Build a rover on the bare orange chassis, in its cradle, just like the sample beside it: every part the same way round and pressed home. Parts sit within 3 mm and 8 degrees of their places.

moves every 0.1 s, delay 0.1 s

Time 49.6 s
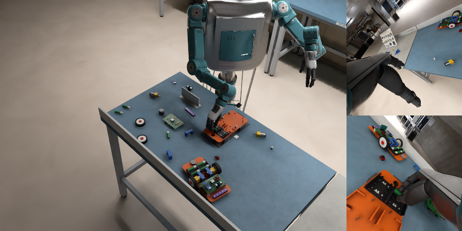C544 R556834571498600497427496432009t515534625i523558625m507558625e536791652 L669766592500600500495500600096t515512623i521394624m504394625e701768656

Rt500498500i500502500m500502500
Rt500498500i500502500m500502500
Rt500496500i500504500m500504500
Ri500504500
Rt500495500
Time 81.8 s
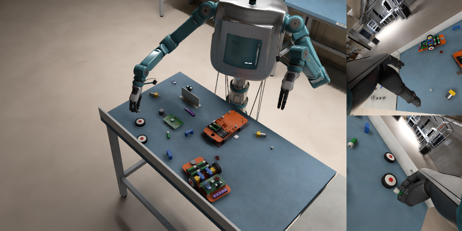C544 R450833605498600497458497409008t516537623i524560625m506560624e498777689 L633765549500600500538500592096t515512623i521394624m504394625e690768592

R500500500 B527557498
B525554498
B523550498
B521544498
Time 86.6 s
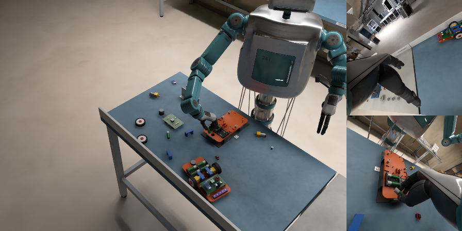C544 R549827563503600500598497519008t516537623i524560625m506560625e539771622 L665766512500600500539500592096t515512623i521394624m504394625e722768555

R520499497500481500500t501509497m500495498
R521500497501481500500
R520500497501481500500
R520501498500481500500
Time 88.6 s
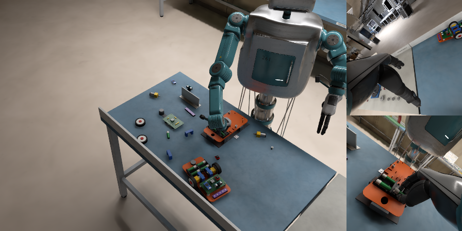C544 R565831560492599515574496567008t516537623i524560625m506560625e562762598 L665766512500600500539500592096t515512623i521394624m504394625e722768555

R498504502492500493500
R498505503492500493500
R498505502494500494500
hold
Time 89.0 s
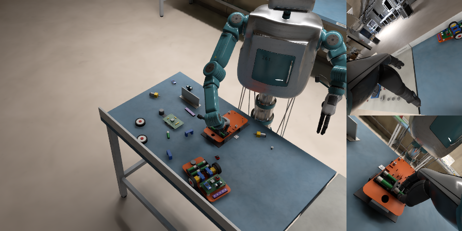C544 R565833561500600505574497568008t516537623i524560625m506560625e555766604 L665765512500600500539500592096t515512623i521394624m504394625e722768555

R499502501
hold
hold
R499505501t501512496i498493498m500493497
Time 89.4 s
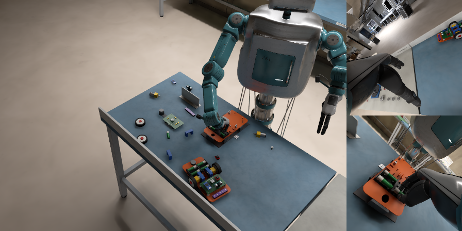C544 R565833561502600503574497568008t516537623i524560625m506560625e553767606 L665766512500600500539500592096t515512623i521394624m504394625e722768555

R499507501t502519492i498489496m499490495
R499508501t502521491i498488496m499489495
R499508500
hold
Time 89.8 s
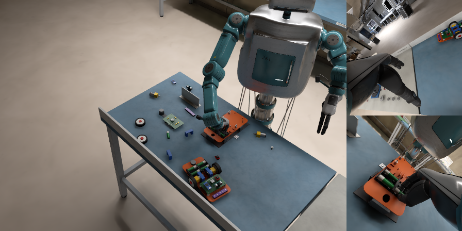C544 R565834561502600503574496568006t516538623i523559625m506559624e554767606 L665765512500600500539500592096t515512623i521394624m504394625e722768555

hold
hold
R500504501
R500501501t502515494i499491497m500492497
Rt501505498i500497499m500497499
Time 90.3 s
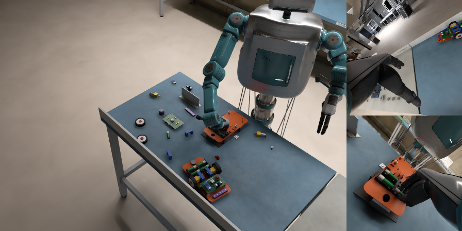C544 R565834561502600503573496568006t516538623i523559625m506559624e554767605 L665766512500600500539500592096t515512623i521394624m504394625e722768555

R499501500t500499500i500501500m500501500
Rt500499500i500502500
Rt500499500m500502500
hold
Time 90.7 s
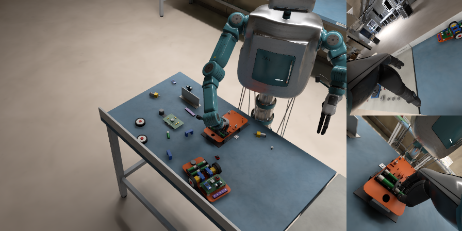C544 R565834561502600503574496568010t516536623i524561625m507561624e554767606 L665765512500600500539500592096t515512623i521394624m504394625e722768555

R500500501
R500493501
R500488500i499500500
R500490500t500499500
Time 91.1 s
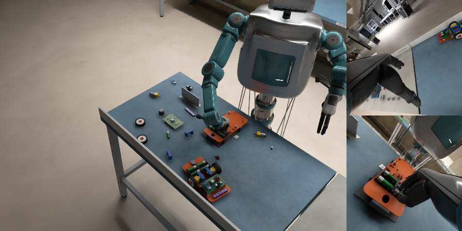C544 R565832561502600503574497568011t516536623i524562625m507562624e553767606 L665766512500600500539500592096t515512623i521394624m504394625e722768555

Rt500497501i500501500
Rt499496501m500501500
Rt499498502i501499501m500499501
Rt500502501i501496500m500497501
hold
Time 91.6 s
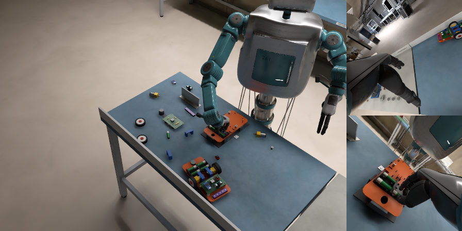C544 R565831561502600503574497568015t515532624i523562625m507562625e552767607 L665766512500600500539500592096t515512623i521394624m504394625e722768555

Rt500505500i500495500m500495500
Rt500506498i499497499m500497498
Rt500501500i500499500m500498500
R500501500t500505498i499497499m499497499
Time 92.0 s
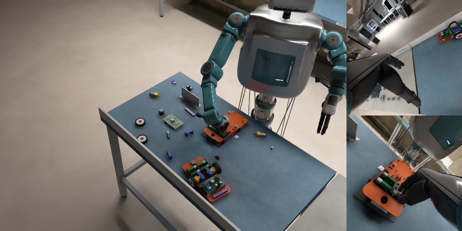C544 R565831561502600503574497568005t515537624i524557625m507557625e552767607 L665766512500600500539500592096t515512623i521394624m504394625e722768555

R501506500t501512496i499494498m499494498
R501510501t500501500i500499500m500499500
R501509501t501506498i500498499m500497499
R500509501t501505498i499497499
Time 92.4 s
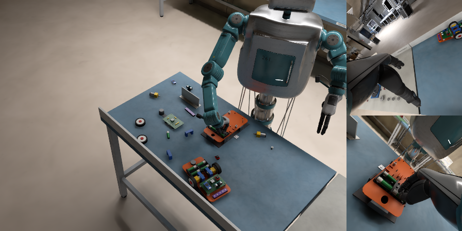C544 R565832561502600503574496568000t516544622i523554624m506553623e553767607 L665765512500600500539500592096t515512623i521394624m504394625e722768555

Rt500501500i500499500m500500501
Rt500499500i500501500m500501501
hold
hold
R500510501
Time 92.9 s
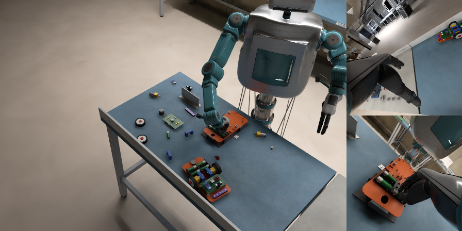C544 R565832561502600503574497568000t516543622i523555624m506553622e553767607 L665765512500600500539500592096t515512623i521394624m504394625e722768555

R500511501t500500501
hold
hold
R500511501
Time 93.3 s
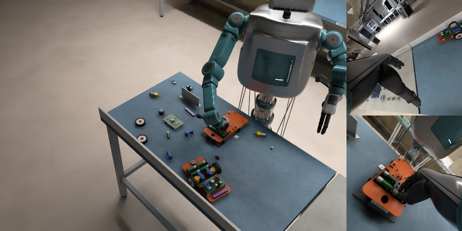C544 R565832561502600502574497568000t516543622i523555624m506554622e553767606 L665765512500600500539500592096t515512623i521394624m504394625e722768555

hold
R500510501
R500504501e497499501
R500496501
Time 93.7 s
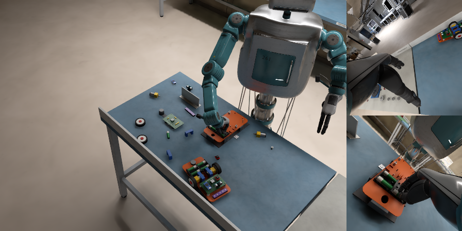C544 R565832561502600503574497568000t516543623i523555624m506553622e553767606 L665765512500600500539500592096t515512623i521394624m504394625e722768555

R500492501500504500500
R499489501500510500500
R498490501500515500500t500496500i500503501m500503501
R496493501500518500500t500488501i501509501m500510501
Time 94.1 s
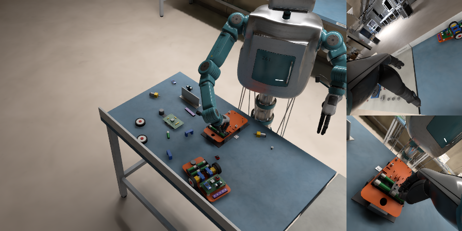C544 R565829561502600502580497560000t516543623i523555624m506554624e549767609 L665765512500600500539500592096t515512623i521394624m504394625e722768555

R494495501500519500500t500483501i501513501m500514501
R494495501500518499500m500512501
R496497500500511499500
Ri500503500
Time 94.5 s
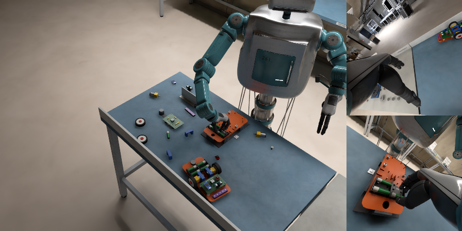C544 R563826562503600502593497538026t515527624i524567625m506568625e543769616 L665765512500600500539500592096t515512623i521394624m504394625e722768555

R500500500500501500500
hold
hold
R497499500500508500500
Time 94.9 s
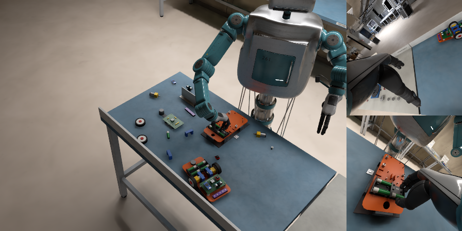C544 R563826562503600502593497536029t516525624i524569625m506569625e542769617 L665765512500600500539500592096t515512623i521394624m504394625e722768555

R494498500500516500500
R491498501500519500500
R491498502500520500500
R491498502500520500500
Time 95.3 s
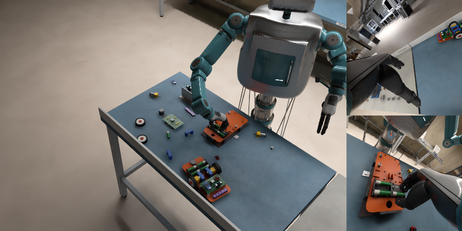C544 R560826562503600501599497514029t516525624i524569625m506569625e539771622 L665765512500600500539500592096t515512623i521394624m504394625e722768555

R491499501500519500500
R491499501500519499500
R491500501500520499500
R491500502500520500500
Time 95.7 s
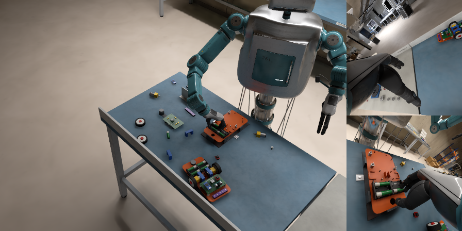C544 R556825562504600500599496485029t516525624i524569625m506569625e535773631 L665766512500600500539500592096t515512623i521394624m504394625e722768555

R491500502499519500500
R491499501499519500500
R490500501500519500500
R490500501500520500500
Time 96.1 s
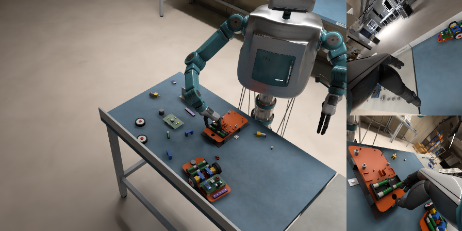C544 R552825563503600499590496457029t516525624i524569625m506569625e532775640 L665765512500600500539500592096t515512623i521394624m504394625e722768555

R491501501500520500500
R490501501500519500500e494498519
R490501502500519500500
R490500502499519500500
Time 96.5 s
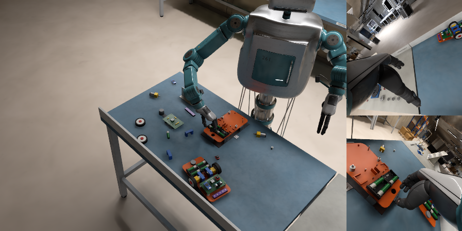C544 R548825563503600498574497433029t516525624i524569625m506569625e530775648 L665765512500600500539500592096t515512623i521394624m504394625e722768555

R490501501499520500500
R489501501500520500500
R489501502500519500500
R489501502500519500500
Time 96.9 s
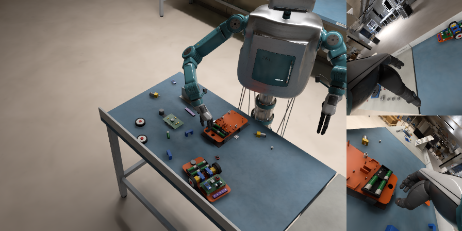C544 R544825564502600497551496414029t516525624i524569625m506569625e529775655 L665766512500600500539500592096t515512623i521394624m504394625e722768555

R489501501500519500500
R489501501500520500500
R489501501500520500500
R489502502500519500500
